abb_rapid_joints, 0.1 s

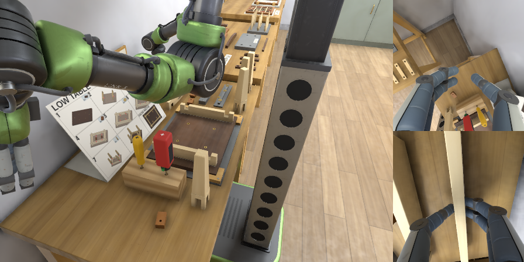R joints 7 22 38 -4 -96 -6, 481 -276 794, 8 0 -100, 100 0 8, 12, tips 0 -14 145, 12 16 146, -12 15 146. L joints 73 10 110 48 -110 91, 298 626 1116, 16 20 -97, 85 -53 3, 24, tips 0 32 145, 12 -8 146, -12 -8 146. Torso joints 816. Base. Camera -54 781 1413, 26 -75 -61, -94 -33 0
T_ROB_R: MoveAbsJ [7.0,22.3,37.9,-4.2,-95.6,-6.2], vmax, fine, tool0;
T_ROB_R: g_MoveTo 12.4;
T_ROB_R: Set_thumb [0.0,-14.0,144.6];
T_ROB_R: Set_index [11.5,15.5,146.2];
T_ROB_R: Set_middle [-11.5,15.3,146.4];
T_ROB_L: MoveAbsJ [73.2,9.5,110.1,47.6,-110.4,90.7], vmax, fine, tool0;
T_ROB_L: g_MoveTo 23.5;
T_ROB_L: Set_thumb [0.0,32.4,145.4];
T_ROB_L: Set_index [11.5,-8.3,146.4];
T_ROB_L: Set_middle [-11.5,-8.2,146.5];
Set_torso [815.7];
Set_base [0.0,0.0,0.0];

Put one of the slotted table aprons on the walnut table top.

T_ROB_R: MoveAbsJ [7.0,20.2,43.5,-4.3,-99.0,-6.5], vmax, fine, tool0;
T_ROB_R: g_MoveTo 0.1;
T_ROB_R: Set_thumb [0.0,3.7,136.8];
T_ROB_R: Set_index [11.5,1.9,140.7];
T_ROB_R: Set_middle [-11.5,0.7,140.8];
T_ROB_L: g_MoveTo 23.2;
T_ROB_L: Set_thumb [0.0,32.2,145.4];
T_ROB_L: Set_index [11.5,-9.0,146.9];
T_ROB_L: Set_middle [-11.5,-8.8,146.8];
Set_base [0.2,-0.1,0.0];
